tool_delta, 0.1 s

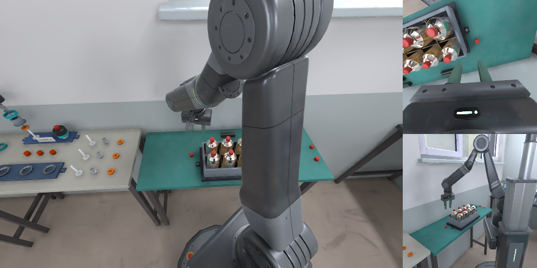R -15 546 496, 1 99 12, -99 0 16, 36. Base. Camera 745, 0 75 66, 100 0 0

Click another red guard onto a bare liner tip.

R504533533501505505500 B500500500
